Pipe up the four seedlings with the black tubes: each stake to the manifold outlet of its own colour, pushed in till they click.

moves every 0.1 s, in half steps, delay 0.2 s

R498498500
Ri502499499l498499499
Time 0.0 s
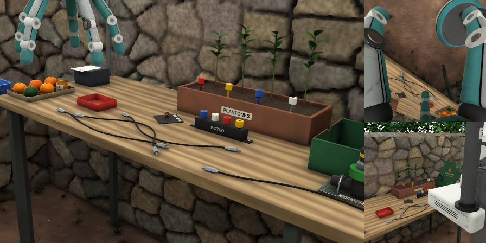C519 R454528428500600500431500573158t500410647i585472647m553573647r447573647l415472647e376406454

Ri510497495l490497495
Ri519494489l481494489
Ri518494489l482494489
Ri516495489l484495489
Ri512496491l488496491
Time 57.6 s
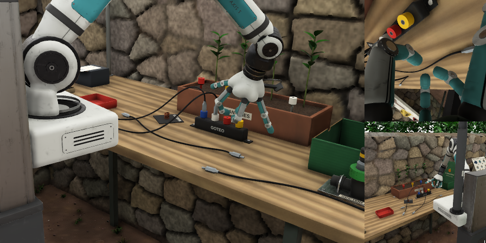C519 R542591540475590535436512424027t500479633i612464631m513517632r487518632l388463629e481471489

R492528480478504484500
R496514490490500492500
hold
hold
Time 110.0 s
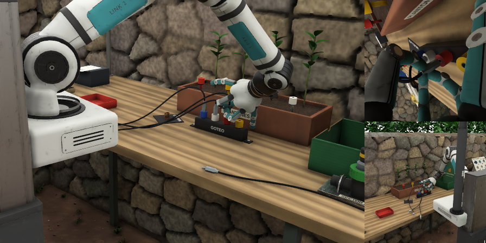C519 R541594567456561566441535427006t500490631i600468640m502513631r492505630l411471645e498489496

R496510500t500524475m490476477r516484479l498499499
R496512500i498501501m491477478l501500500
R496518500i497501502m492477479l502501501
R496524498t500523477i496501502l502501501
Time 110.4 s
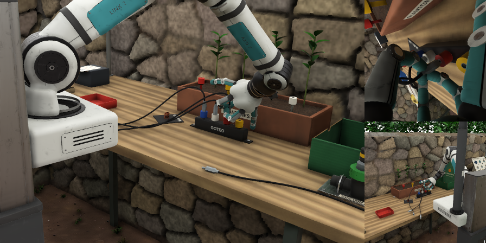C519 R540594567456561566441536427004t500491630i601467639m500512629r492503629l408470644e498489496

R494528498i496501502m493478480r516486481
R494534498
R492538498i496502502
R492540498i496502502m494478482
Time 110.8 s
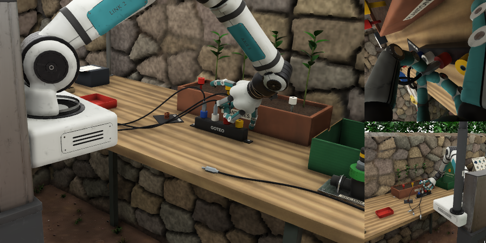C519 R541595567456561566442537428004t500491629i596469642m499512628r491502628l410471644e498489496

hold
Ri496501502r518489483
hold
hold
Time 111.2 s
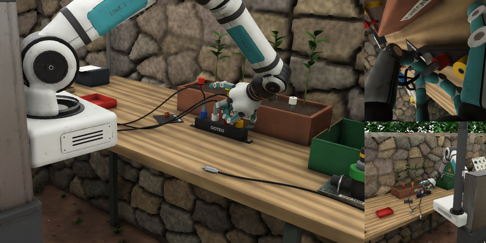C519 R540597567457561566442537427006t500490629i592470644m497511627r489501627l410471644e498490497

hold
hold
R496524498
R496518498
R496510498
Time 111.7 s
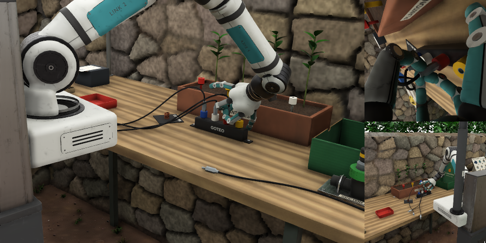C519 R540597567457561566442537428006t500490629i590471645m497511627r489501627l410471645e498490497

R498504498
R498498498
R498496498
R498496498
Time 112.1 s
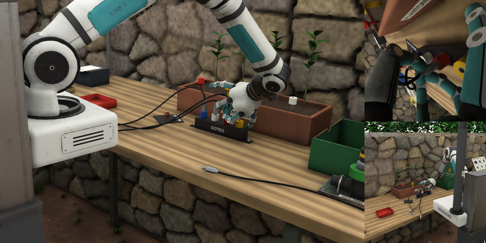C519 R540597567457562566442537427005t500490630i590471645m497511628r490501628l410471644e498490496

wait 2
Rt500523475m494477480r518487480
Rt500523476m493478481r517486481
Rt500516484i506498497m496483487r513491487l495498497
R500496496t500501496i513496492m505495497r504503498l487496493
Rt500489502i518494489m512505503r497513503l482494489
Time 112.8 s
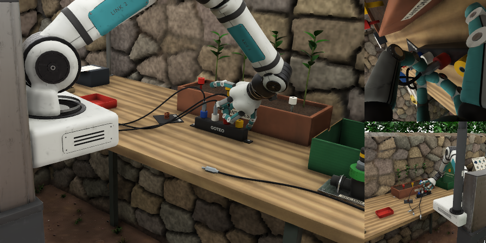C519 R540596567456561566441536427005t500491630i590471645m498512629r490502629l410471644e498489496

R500496496t500488502i513496491m513507503r496515503
R506490490t500488503i512496491m513507504r496514503l488496490
R512480482t500495502i508498493m512504503r498507502
R518464470t500499500m508501501r500502501
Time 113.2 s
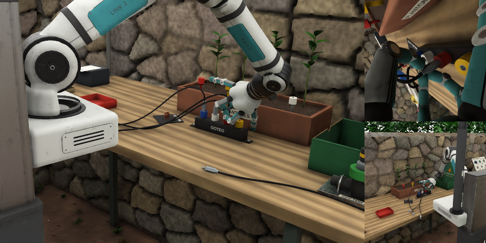C519 R540596567456561566441536427017t500483631i605466636m505516631r489511631l394466635e498489496

R524452460t500501500m501499500
R530444452m497498499
R532442448
R526452456
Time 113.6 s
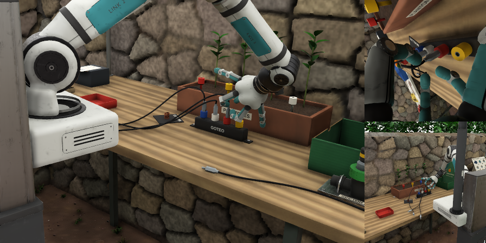C519 R544589561456561566441536427030t500478633i613464629m516519633r487518633l388463629e497486492

R518466470
R508482486
hold
R498498500
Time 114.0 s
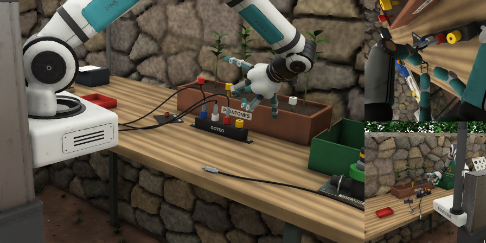C519 R550578552456561566441536427027t500479633i613464629m513517632r487517633l387463629e496484487

hold
R496500496498500500500
R490504488496500498500
R480508478492500494500
R464518460482500488500
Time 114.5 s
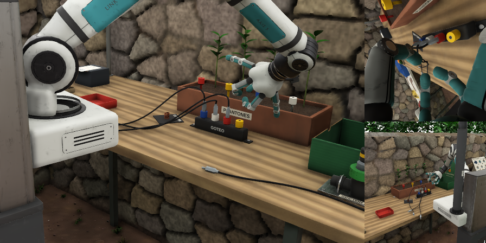C519 R551578551456562565441535427027t500479633i613464629m513517632r487517633l387463629e496483487

R452528442472500482500
R442534428462500476500
R438538420456500472500
R438540414456498470500
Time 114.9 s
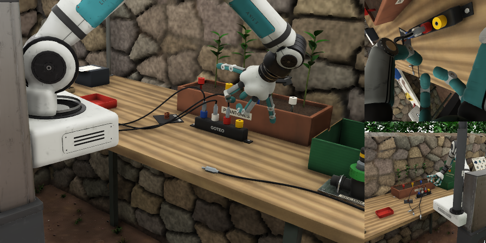C519 R545581545460570559443532424027t500479633i613464629m513517632r487517633l387463629e489476485

R440542412456498470500
R442542410456500472500
R446540410458500474500
R452536416466500478500
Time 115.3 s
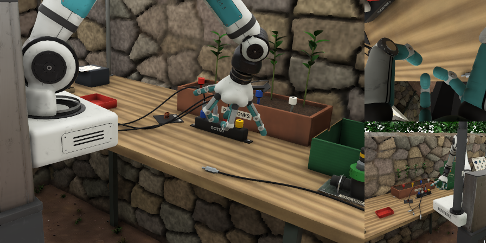C519 R533591526478592533449518416027t500479633i613464629m513517632r487517633l387463629e473464482

R458532428472500482500
R470524448482500488500
R484516466490500494500
R494508482
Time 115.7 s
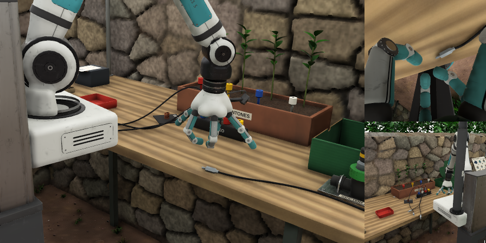C519 R521601505497600505451503413027t500479633i613464629m513517632r487517633l387463629e462459480

hold
hold
hold
hold
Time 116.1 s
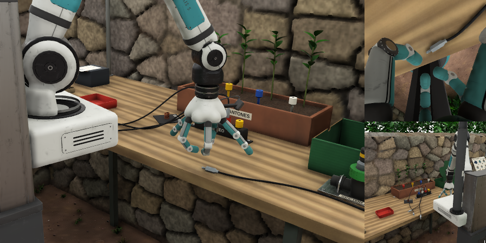C519 R519603500500600500451500413027t500479633i613464629m513517632r487517633l387463629e462459479

R506508492500498498500
R516520486
R526532480
R532542476498498500500
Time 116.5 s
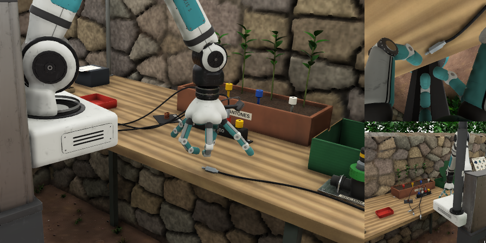C519 R520605499501600500451500413027t500479633i613464629m513517632r487517633l387463629e463459479

R528542478
R518536486
R508524492
R500514496
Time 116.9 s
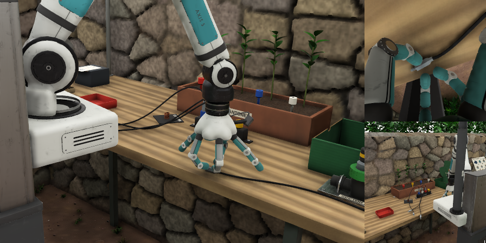C519 R527614495500600499452499412027t500479633i613464629m513517632r487517633l387463629e473464480

hold
hold
hold
R500500498t500502500m499499500r501498500
R500502498t500505500m497496500r503496500
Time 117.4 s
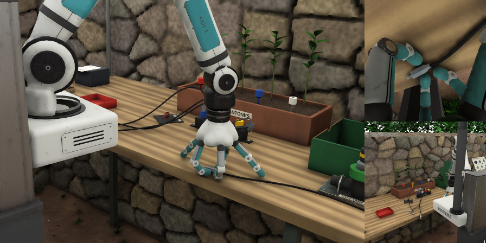C519 R527616494501600499452500412027t500479633i613464629m513517632r488517633l387463629e477466481

Rr503496500
R498502498t500505500m497496500r503496500
Rt500505500m497496500r503496500
Rm497496500r503496500
R498502500t500499500m497496500r500501500
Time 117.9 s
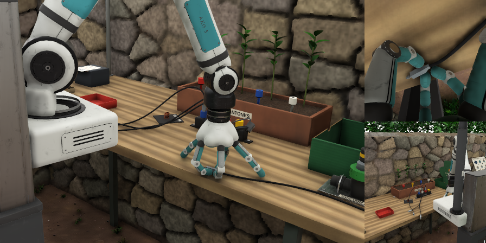C519 R527617494501600499452500412017t500484632i613464629m510514632r490513632l387463629e477466481

Rm497496500r499501500
Rt500503498i499500501m499498498r501497498l501500501
Rt500510494i495501504m497495495r505492495l503501503
Rt500515489i494502505m494491491r508488491l506502505
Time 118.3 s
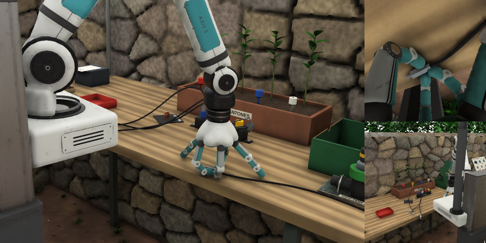C519 R527617494501600499452500412013t500485632i613464629m507510633r491513632l387463629e477466481

Rt500515488i494502505m493490489r509488489l506502505
Ri494502505m493490490r508488490l506502505
Rt500512491i494502505m495491493r506490492l506502505
Ri494502505m495492493l506502505
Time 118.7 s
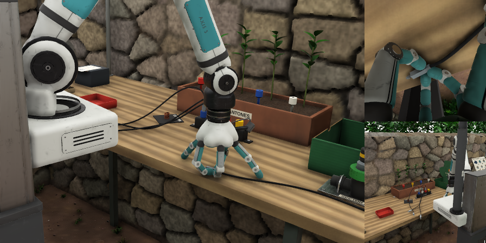C519 R527617495501600499452500412009t500488631i609465633m506509631r493511631l390464632e477466481

R496502498t500510493i494502505r505490493
R486496500500500502500t500508495i494502505m497494495r504492495l506502505
R470486506502500504500t500506497m498496497r502494497
R448472518504500506500t500503498i497501502m499497498r501496497l506502504
R430456530508498508500i502499498r501496497l502501502
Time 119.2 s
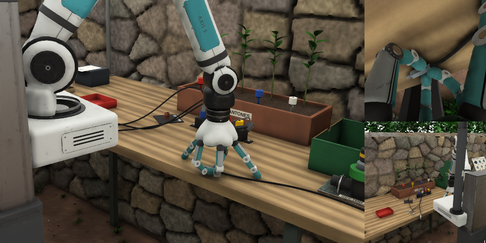C519 R526616495500600500452500412008t500489631i605466636m505509631r494512632l394465635e476466481

R420448546512494512500r502495497
R418444560514488514500t500505497i501499499
R422444570518476514500i498500501m498496497r503494497l497499497
R430444578524466514500t500506496r503494495l496499497
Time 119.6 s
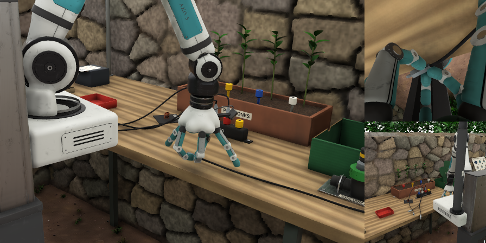C519 R512608502494600505454502411009t500488631i603466637m506509632r493512632l398467638e464460480

R444444584532456512500t500507496i498501502m497495496r503493495
R460446586538448508500t500507495i498501501m497494495
R478450584544444500500t500508495r504492494l498499499
R498454580548444494500t500508494i500500499m496493495
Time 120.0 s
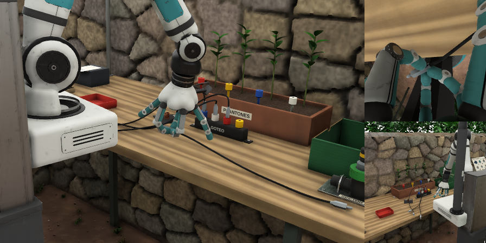C519 R496596519482597519476514404008t500488632i602466638m506509632r493512632l396466637e451456478

R520462570550446488500i498501501m496493494r504491493l501500500
R538470560552450482500t500509493r505491493l503501502
R556478550552454474500i497501502m495492493r505490492l505502503
R568484542550458470500t500510492i497501502l506502504
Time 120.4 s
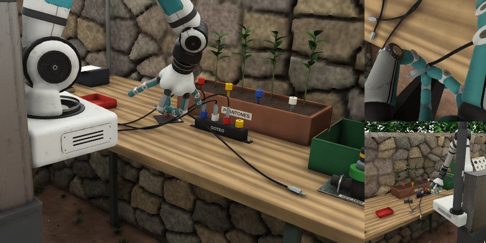C519 R494586537473588540518545413008t500489632i600467639m506509632r493512633l395466636e451456479

R580490534550462466500i497501502m495492492l506502504
R590496530550464460500t500511491i497501502m495491492r506489491l506502503
R600504526548468456500
R608510524546474456500t500512491i498501501m494490491r506488490l504501502
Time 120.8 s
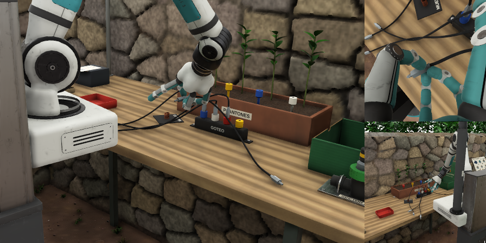C519 R509582548474574563554565446008t500489632i597469641m506509632r494512633l401468640e463460482

R612514524542480456500t500512490i498501501
R610520528538484458500
R598524532528490466500t500513489i497501501m493489490r507487489l502501502
R582524534518494474500
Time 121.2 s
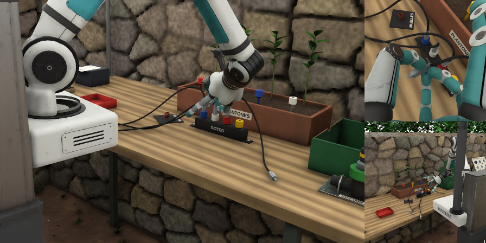C519 R533583555480556580582555482008t500489632i594470643m506509632r494512633l406469642e482471484

R556518530510498484500i497501502m493489489r507486488l503501502
R530512524506500492500
R512504512t500514488i498500501m493488489r508486488
R502500502
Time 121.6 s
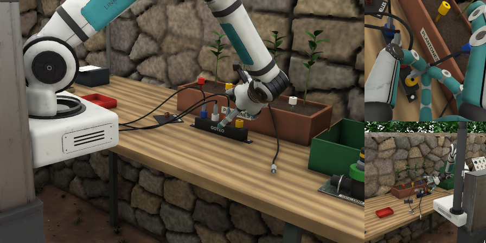C519 R551588562485546587592540495008t500489632i591471644m506509632r494512633l408470644e496483488

hold
hold
hold
hold
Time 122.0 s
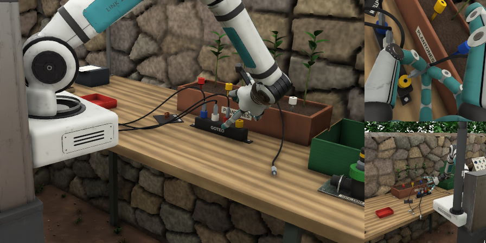C519 R553589564486545588592538495008t500489632i589471645m506509632r494512633l409471645e497485489

hold
hold
hold
hold
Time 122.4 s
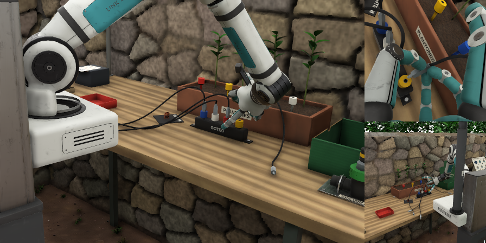C519 R553589564486545588592538495008t500489632i589471645m506509632r494512633l409471645e497485489

R498506494
R498514492498500500500t500512490m494490491r506488490l501500500
R498516492t500511492m494491492r505489491
R500514494t500510493m495492493r505490492l501500500
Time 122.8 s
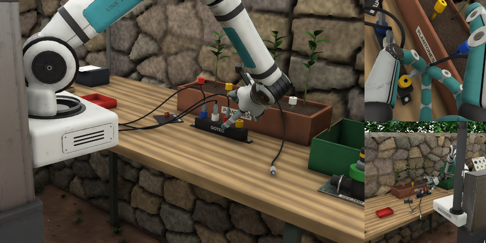C519 R553590564486546588592538495008t500489632i589471645m506509632r494512633l409471645e497485489

R500512498t500509493
R498510500t500509494m496493494r504491493
R494506494t500508494
R490502488498502502500r504491494
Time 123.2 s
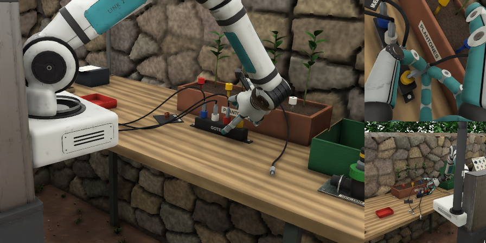C519 R553593563486546587592539495008t500489632i589471645m506509632r494512633l411471645e499487489

R486502484496502504500m496494494
R486502482492500506500r502491494
R484502482488498508500t500508494m493495494r500491494
R484506482488500508500m492496495r499490494
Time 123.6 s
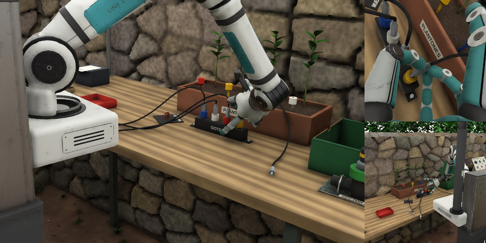C519 R552594562486547587592539494008t500489632i589471645m508508632r496513633l411471645e498486488

R488512488492500506500
R490516492
R492516496m493495496r499490494
hold
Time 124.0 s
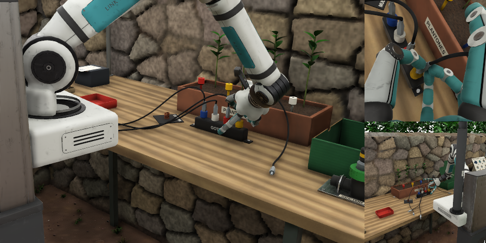C519 R551593559484552584590543491010t500488633i589471645m510508632r498514633l411471645e497484487

hold
hold
hold
hold
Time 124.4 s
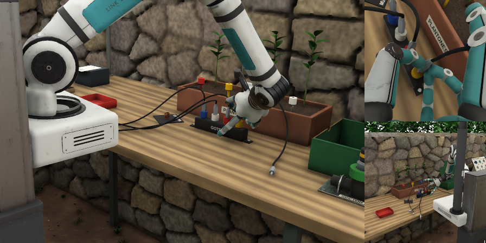C519 R551595559483552584590543491011t500487633i589471645m509509632r498514633l411471645e497485488

hold
hold
hold
R492504494
